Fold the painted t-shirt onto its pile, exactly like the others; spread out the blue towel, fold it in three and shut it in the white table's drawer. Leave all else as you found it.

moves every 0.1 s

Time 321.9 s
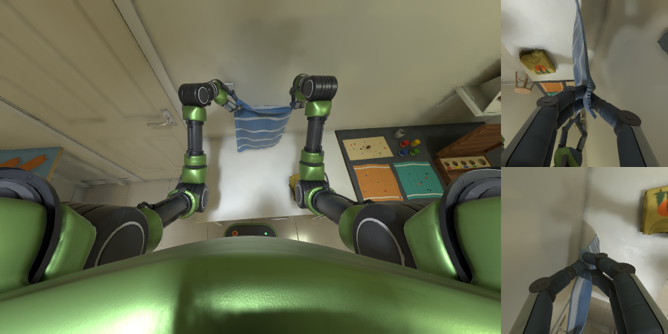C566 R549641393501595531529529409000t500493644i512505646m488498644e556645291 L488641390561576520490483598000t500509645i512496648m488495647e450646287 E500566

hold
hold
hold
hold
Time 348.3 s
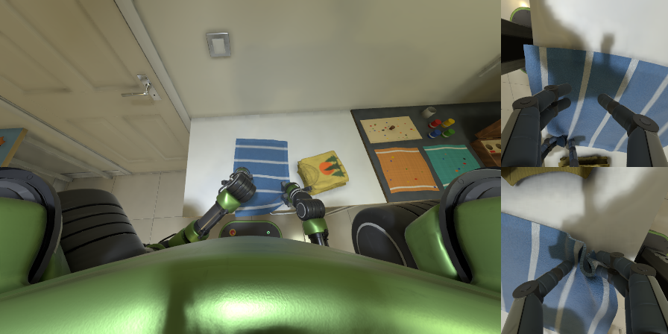C565 R544700305493598518534520408033t500473646i512525647m488522646e564635194 L497687313505600501488500599038t500528645i512473647m488473646e432653237 E500566

Rm500507502 L543494561501503505500
Rm500507502 L541496558501502505500
Rm500508502 L540499557501502503500
L539502556
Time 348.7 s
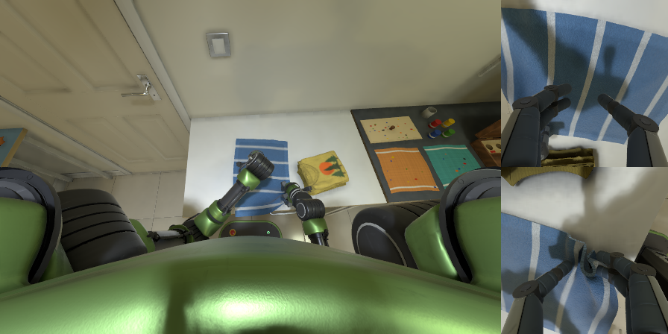C565 R544700305493598518534520408034t500473646i512525647m488523646e564635194 L510686332500600501490499600038t500528645i512473647m488473646e450654254 E500566

Rm500509502 L540506557
L541510558501502500500
Rm500510502 L540513556
L538514553
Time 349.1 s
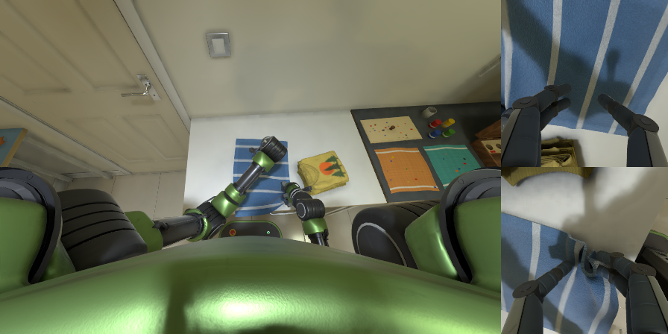C566 R544700305493598518534520408034t500473646i512525647m488524646e564635194 L522689350500600501492499600038t500528645i512473647m488473646e464651269 E500566

Rm500510502 L531515544501501500500
L524515535501501499500
Rm500510503 L515515522
Rm500510503 L509514512501501499500
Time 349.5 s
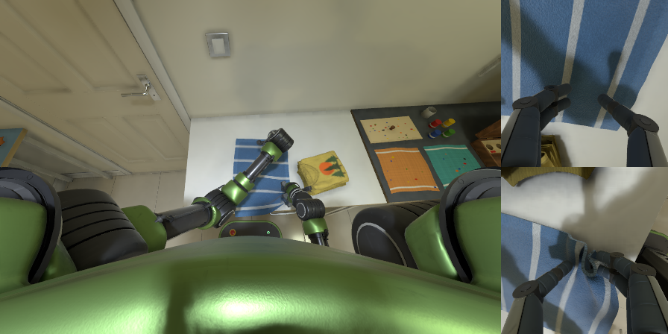C566 R544700305493598518534520408034t500473646i512525647m488524646e564635194 L530694361500600501493499600038t500528645i512473647m488473646e473646279 E500566

Rm500511503 L504514505
L502512502
L500511500
L500509499
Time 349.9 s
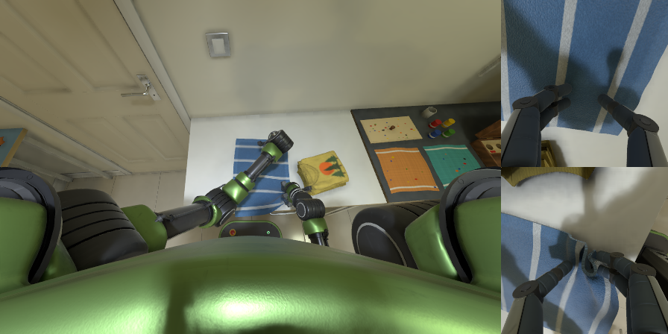C566 R544700305493598518534520408034t500473646i512525647m488524646e564635194 L531698362500600502493498600038t500528645i512473647m488473646e473646280 E500566

Rm500512503 L500507499
L500505499
hold
Rm500512502
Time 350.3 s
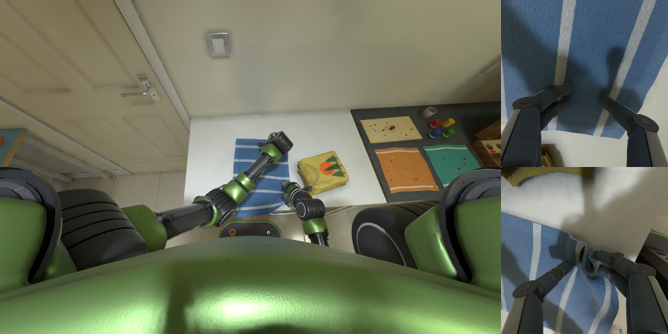C566 R544699305493598518534520408035t500473646i512525647m488525647e564635194 L531700362500600502494498600038t500528645i512473647m488473646e473646280 E500566

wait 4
L499499499
Rm500512503
hold
hold
L500501499499500500500
L500503499497500500500
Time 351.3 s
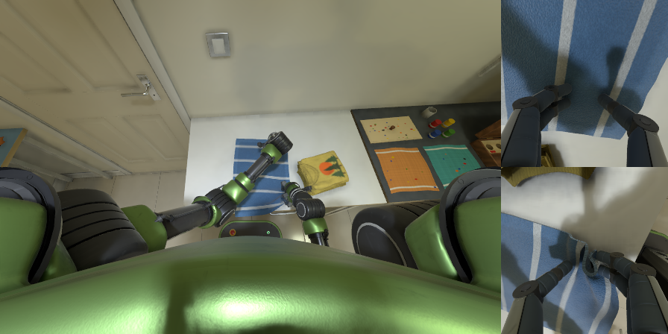C566 R544699305493598518534520408035t500473646i512525647m488525647e564635194 L531700362500600501494499600038t500528645i512473647m488473646e473646279 E500566

L500504499496500500500
L499505500496500500500
L498504501
Rm500512502 L498502503
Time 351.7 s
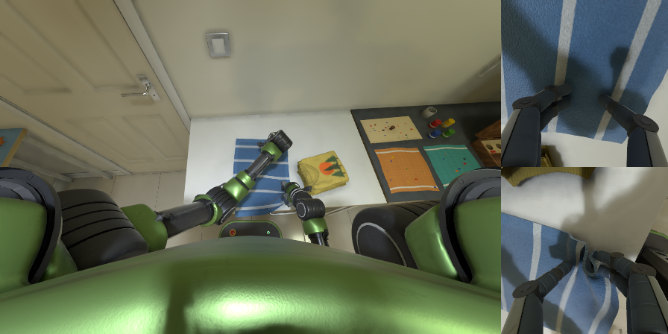C566 R544699305493598518534520408035t500473646i512526647m488525647e564635194 L531701362500600498494502600038t500528645i512473647m488473646e474645281 E500566

L497502506499499500500i500500499
L495502510
L494501515500498500500t500501501m500500501
L493501519500497500500
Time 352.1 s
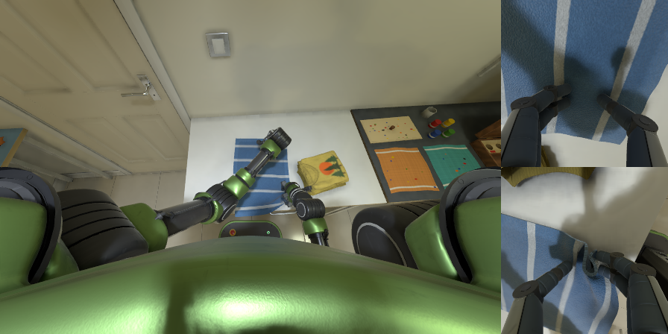C565 R544699306493598519534520408035t500473646i512526647m488526646e564635194 L530701364500600497493503600037t500527645i512473646m488473646e475644283 E500566

L492501521t500502501
L491501522500497500500m500501500
L491501523501497500500t500503501
L491502523501497500500i500501501
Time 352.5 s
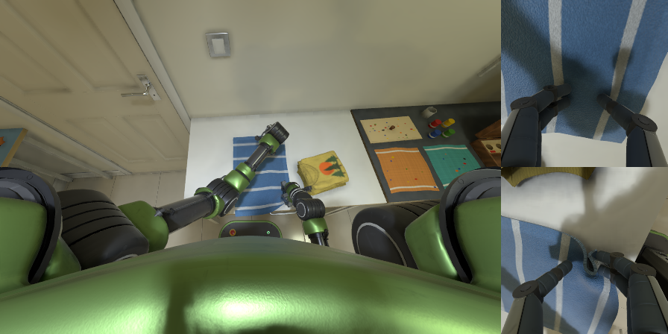C566 R544699305493598519534520408035t500473646i512526647m488526646e564635194 L527701372501600497489503599038t500527646i512472646m488472647e476642288 E500566

L491501523501497500500t500503501
L491501523500496500500
Rm500512503 L491502523t500503500m500502500
L491502523500497500500
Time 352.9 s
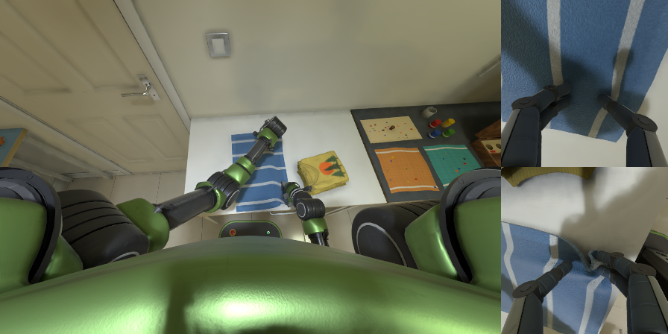C565 R544699306493598519534520408035t500473646i512526647m488525646e564635194 L525701379501600497486503599038t500527646i512472647m488472647e477639293 E500566

L492502520500497500500
L493501518t500504500i500502499m500503499
L494501514501498500500t500504501i500503499
L495501510t500505501
